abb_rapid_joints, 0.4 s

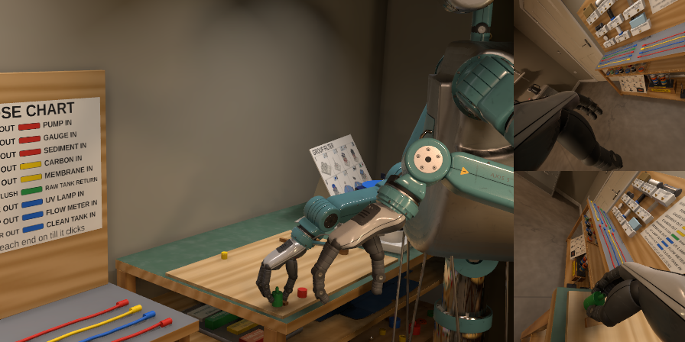R joints 16 7 -46 80 -1 -52 28, 423 -17 40, 0 0 -100, 93 38 0, 17, tips 16 32 124, 24 65 125, 6 63 125. L joints -49 41 51 136 42 -73 34, 249 500 277, 0 0 -100, -87 -50 0, 77, tips 15 -1 124, 24 -93 126, 7 -93 126. Torso joints 487. Base. Camera 237 1463 658, 16 -96 -21, -98 -17 3
T_ROB_R: MoveAbsJ [16.5,6.6,-46.2,80.3,-0.8,-52.3,27.6], vmax, fine, tool0;
T_ROB_R: g_MoveTo 17.0;
T_ROB_R: Set_thumb [15.6,31.9,124.0];
T_ROB_R: Set_index [23.9,64.9,125.2];
T_ROB_R: Set_middle [6.1,62.9,125.3];
T_ROB_L: MoveAbsJ [-49.0,40.7,51.4,136.5,42.3,-72.9,34.4], vmax, fine, tool0;
T_ROB_L: g_MoveTo 76.9;
T_ROB_L: Set_thumb [15.4,-1.1,124.4];
T_ROB_L: Set_index [24.2,-92.7,125.7];
T_ROB_L: Set_middle [6.6,-93.2,125.5];
Set_torso [487.2];
Set_base [0.0,0.0,0.0];

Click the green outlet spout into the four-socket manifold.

T_ROB_R: MoveAbsJ [14.8,11.9,-42.4,91.8,-1.3,-65.8,37.3], vmax, fine, tool0;
T_ROB_R: g_MoveTo 2.3;
T_ROB_R: Set_thumb [18.3,58.3,113.5];
T_ROB_R: Set_index [21.6,50.3,120.3];
T_ROB_R: Set_middle [5.3,49.8,119.2];
T_ROB_L: MoveAbsJ [-49.0,40.7,51.3,136.5,42.2,-72.9,34.5], vmax, fine, tool0;
T_ROB_L: g_MoveTo 76.8;
T_ROB_L: Set_thumb [15.4,-1.2,124.5];
T_ROB_L: Set_index [24.1,-93.5,125.6];
T_ROB_L: Set_middle [6.6,-93.1,125.5];
